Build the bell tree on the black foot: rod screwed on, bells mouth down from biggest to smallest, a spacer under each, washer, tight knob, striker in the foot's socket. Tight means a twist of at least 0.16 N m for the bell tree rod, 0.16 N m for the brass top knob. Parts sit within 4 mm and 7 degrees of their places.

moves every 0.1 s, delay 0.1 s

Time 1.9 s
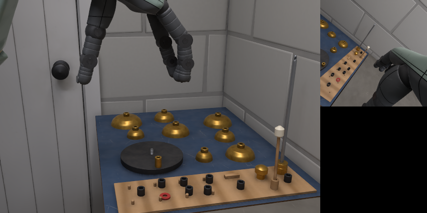C519 R490529373500600500596500527115t519487648i527625649m505626650r484626645e411535386

hold
Rm500498500
Ri497500500m500477498r500488501
Ri495500500m501448482r500451492
Ri494500499m502437455r502431465
Ri495500499m502456451r503443438
Rm502483467r504475447
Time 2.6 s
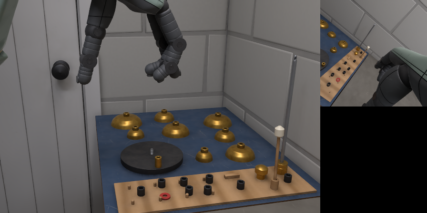C519 R490529373500600500596500527085t519487647i521622650m506561616r484561621e411535386

Rm501496487
Rm500499493r500500492
Ri500501500m500500494
R504502502t500503501i500498500m500500496
R509504505501502500500t500507501i500494500
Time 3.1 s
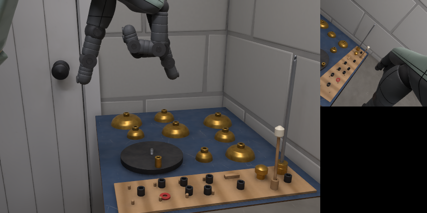C519 R490529373500600500596500527080t520487648i520620650m508553590r487548580e411535386

R517508509502504501500t500510501i500492500
R525511513503505501500t500510500i500491499
R532514516504506500500t500510500i500491500
R538517519505507500500t500510500i500490498
R541518521505507500500t500510499i500490492
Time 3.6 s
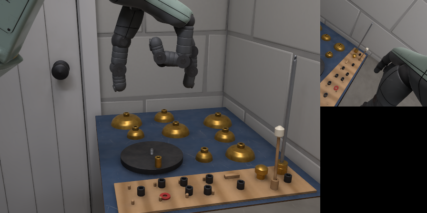C519 R503535380498600506598501518058t520502649i520606650m508553590r487548580e416534390

R542519522505508500500t500510495i501490486
R542519521505508499500t500510488i502491484
R542518521504508499500t502511483i502492489
R542518521505508499500t502508485i502491495
R543517521505508498500t501508492i501491499
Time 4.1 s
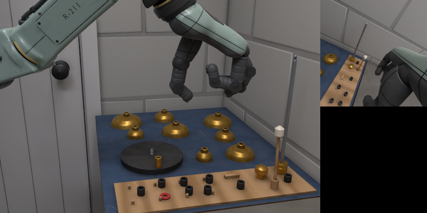C519 R526545392498599516600502504031t522521634i522588631m508553590r487548580e425529395

R543516521505508498500t500509497i500495500
R543516522505509498500t500509499i500495500
R543515522505509498500t500506500i500496500
R543515522504508497500t500501500
R541515523504508497500t500501500i500498500
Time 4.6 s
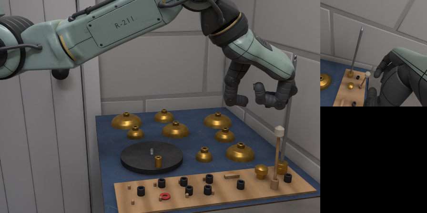C519 R550555404501597526599502489014t522532629i523578631m508552589r487548580e438520399

R538517524505508498500t500502500
R532520523504507498500t500501500
R524523522503506497500t501502499i501496499m500500499r500501499
R514523519502505497500t500501500i500499500m500500501r500501500
R506519514501503498500t500501500i500499500m500500501
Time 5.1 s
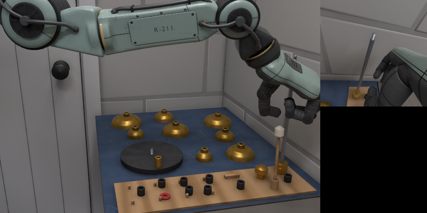C519 R568567418507594533597501476010t522535628i524575630m508552589r487549579e448511405

R502512508i500502500r500500501
Rt500501500i500501500
hold
hold
hold
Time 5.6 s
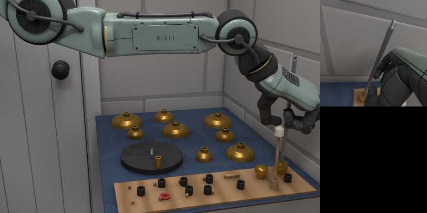C519 R569570420508594533597500475010t522536628i524577630m508552590r487549580e448510406

R501505505
R503511508
R503515507
R501515504
R500512502
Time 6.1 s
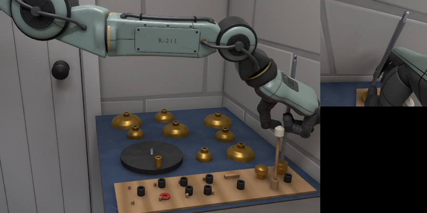C519 R570576423508594533597500475010t522536628i524577630m508552590r487549580e450508407

R500509500
hold
R500501500500501500500
R500500500
hold
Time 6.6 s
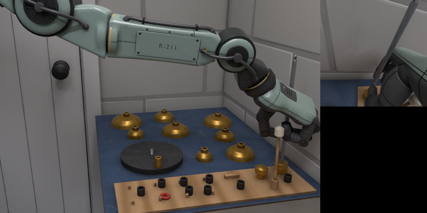C519 R570579423508594533597500475010t522536628i524577630m508552590r487549580e451507408

Rt500501500i500498500
Rt500505500i500495500
hold
Ri501495500
Ri501495500
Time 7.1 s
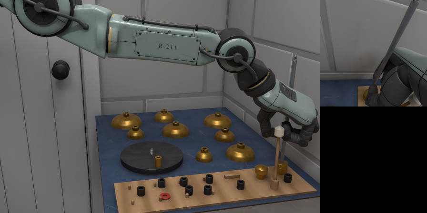C519 R570579423508594533597500475003t522540628i524572631m508552590r487549580e451507408

Ri501495500
Rt500502500i500495500
Rt500504500i500495500
Rt500504500i500501500
Rt500501499i500498499m500500499
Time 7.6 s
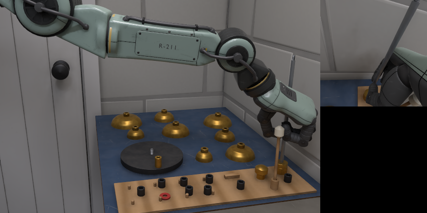C519 R570579423509594533597500475000t522543629i525567631m508552590r487549580e451507408

Rt501503498i501494497m500500497r500500497
Rt501506496i502491495m500499496r500500496
Rt501508496i502492495m500500496
R499496500t501509496i502491495m500500496r500500497
R499491500t501507497i501493496m500500496r500500497
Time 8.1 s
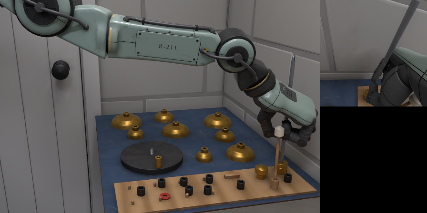C519 R570579423508594533597500475000t522543628i526565631m508552585r487549576e450508408

R500486500t501506498i501493497m500500496r500500497
R500483501500499499500t501505498i500494497m500500496r500500497
R495477504500497499500m500500496r500501497
R487475507500494499500t501506497i501493496m500500496r500501497
R478480508500489499500t501507497i502492496m500501497r500501497
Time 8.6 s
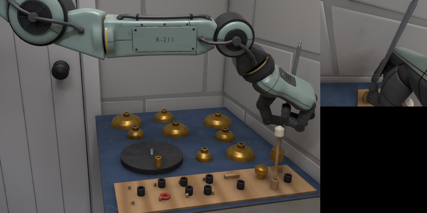C519 R567568425509594533598498479000t522543628i525565631m508552578r487550570e446513408

R470487507501486499500t501508496i502491495
R464492507501484499500m500502499r499501498
R459495508501482499500m500501499r499502499
R457497509501481499500
R458497509501480499500
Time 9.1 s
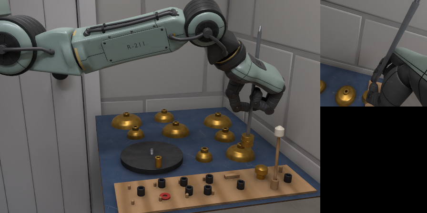C519 R547564429501594535599495510000t522543628i526565631m508554576r486552568e431526405

R459497510501480500500
R459497510501481500500
R458498510501481500500
R458498510501481500500
R459498510500481500500
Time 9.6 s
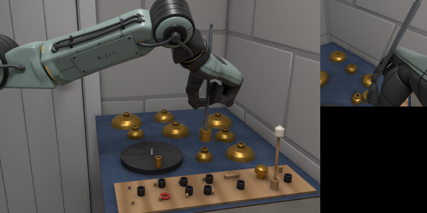C519 R523563435491594534590493544000t522543628i526565631m508554575r486552568e420534404

R459498511500481501500
R460500511501481502500
R461503510501482501500
R466507508500484501500
R472511507500487501500
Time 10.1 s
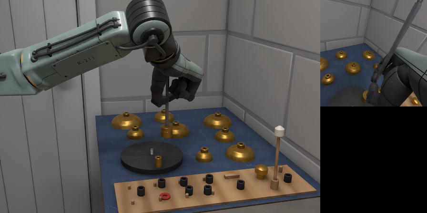C519 R501564440481594528570493571000t522543628i526565631m508554575r486552568e412538404

R482514505501491501500
R489516503501495501500
R495513501500498501500
R499509500
R500504500
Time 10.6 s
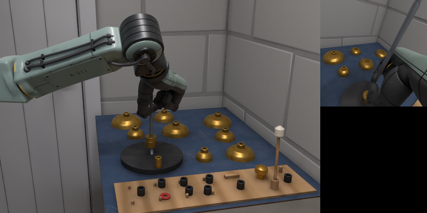C519 R495572442478594527564493577000t522543628i526565631m508554575r486552568e408539405

hold
hold
R501499499t503508497
R502499498
hold
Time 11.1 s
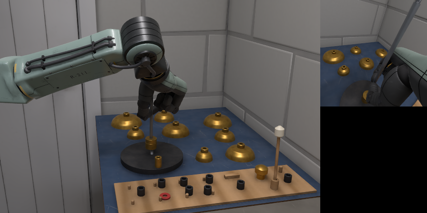C519 R496572441478594527564493577000t523543628i526565631m508554575r486552568e409539405

R501501499
R500503500
R500504500
R500506500
R500507500
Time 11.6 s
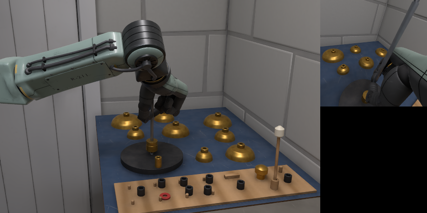C519 R496574441478594527564493577000t523543629i526565631m508554575r486552568e409539405

hold
R500501499
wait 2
Rt500504498i500496497
Rt499500500i500499500
Rt500499500i500501500
R501501499500499501500t500499500
R504502500498495503500t500499500i500501500
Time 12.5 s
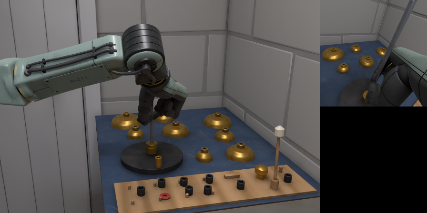C519 R496575441478594527564493577000t523542629i525567631m508554575r486552568e409539405

R508501501496490506500t500498500
R510502502498486506500t500495500i500505500m500500501r500500501
R509506502501484504500t500491500i499510499m500499506r500498505
R502513501502485503500t499489501i498512499m500499507r500499506
R495518500501487503500t499490501i498511499m500500507r500499506
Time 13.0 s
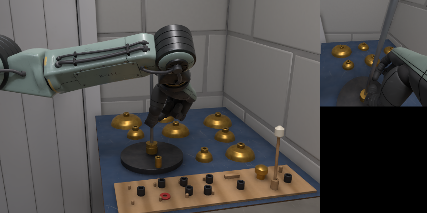C519 R499578441465592518544500590010t523534629i525574631m508553579r486551571e425530405

R489522499500491502500t499494500i498508500m500500507r501499506
R486523498500495501500t500498499i499504500m500499506r501498505
R486520499t500501499m500499504
R489514498m500500502r500499502
R495509495
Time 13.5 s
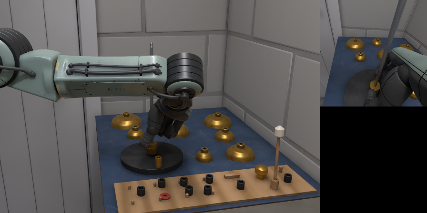C519 R493589441460590514533500594021t522528628i523584630m508552589r487549579e424531405

R499507493
R505504495
R510502495
R511502493
R510502490i500496500
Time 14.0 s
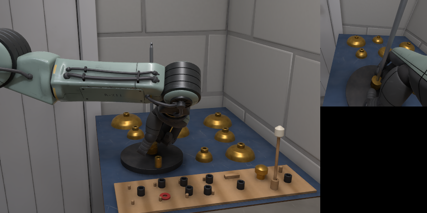C519 R494591438460591514533500594022t522528628i523587631m508553589r487548580e428529404

R506501487
R501501486i500494499
R495501486i501492498
R492501487500500500500i501490497
R493499489i502488497
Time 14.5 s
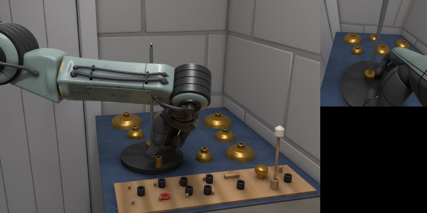C519 R497591432461591515534500594024t522528628i522589632m508553589r487548580e428528401

R499494494i501492498
R506494511i500499500
R507498526i500504501
R494501526i499505501
R480503518
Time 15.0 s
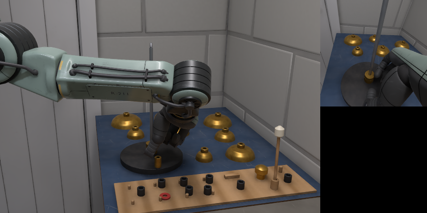C519 R497590437460591514533500594020t522529628i523582630m508553589r487548580e428528404

R482504505
R494504495
R505503494
R511503495
R512502493i500497500
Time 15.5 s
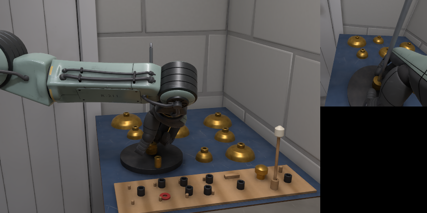C519 R493591439461591514533499594022t522528628i523586630m508553589r487548580e426530404

R509501490
R505500487i500496499
R501500486i501495499
R497501486i501492498
R493501487i502489497
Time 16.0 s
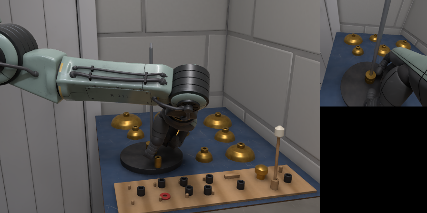C519 R497592434461591515534499594024t522528628i521591632m508553589r487548580e429528402

R494498489i502488497
R498494494i501491497
R506494510i500499500
R508498525i499504501
R494501526
